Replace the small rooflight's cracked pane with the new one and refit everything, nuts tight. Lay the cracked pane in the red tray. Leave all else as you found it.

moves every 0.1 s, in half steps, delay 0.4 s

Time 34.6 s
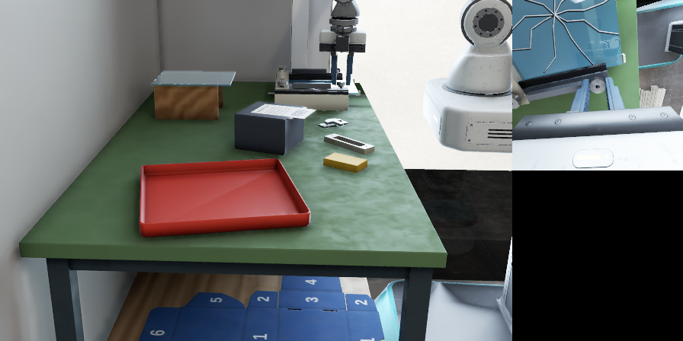C520 R554586637500600500600500494023e601449624

R500496500498426500500
hold
R500500500500496500500
hold
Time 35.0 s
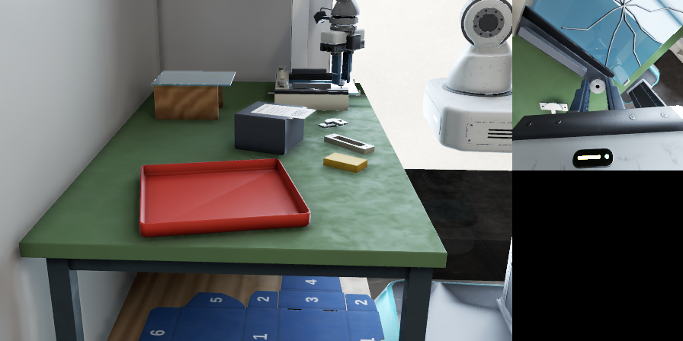C520 R554585637500600501569499573023e601449623

hold
R500494500500516500500
R500488500500536500500
R500478500500566500500
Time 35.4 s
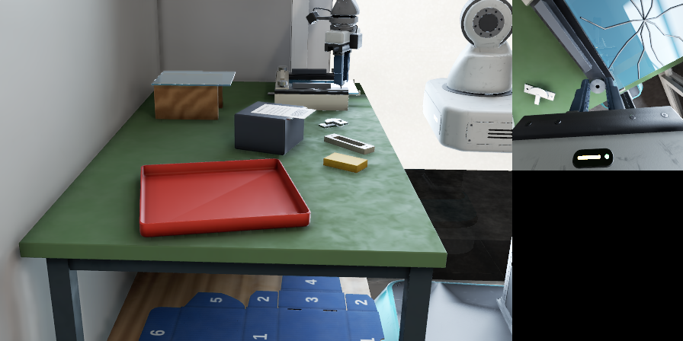C520 R554585637500600500551500586023e602449623

R498472498502590500500
R490472488502604500500
R478478476502610500500
R461490460500612500500
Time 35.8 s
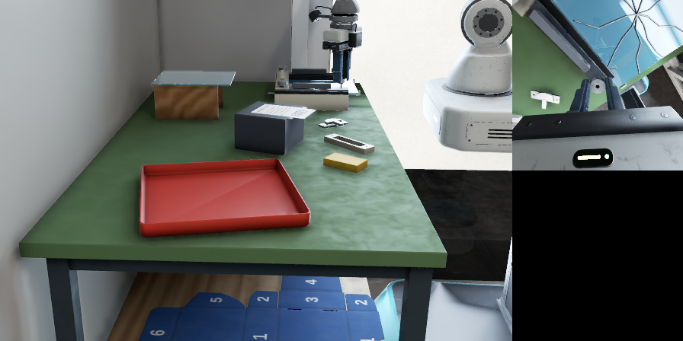C520 R554584637500600500565500576023e603448623

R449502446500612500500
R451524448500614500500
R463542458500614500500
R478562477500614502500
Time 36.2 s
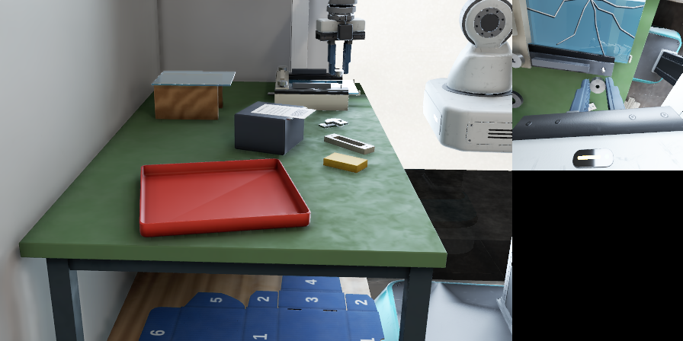C520 R550578633500600501600500510023e607447621

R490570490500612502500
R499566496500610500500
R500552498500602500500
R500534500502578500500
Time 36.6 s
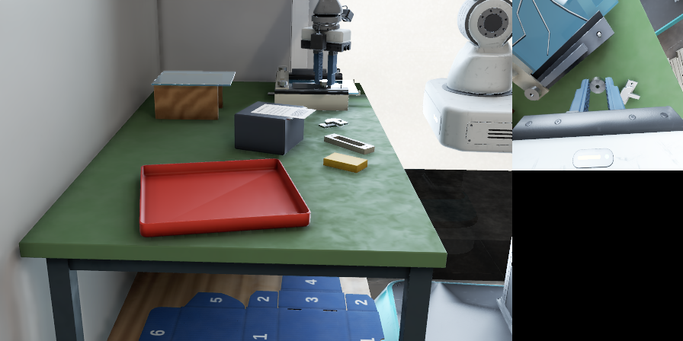C520 R541585623500600500575500434023e597450619

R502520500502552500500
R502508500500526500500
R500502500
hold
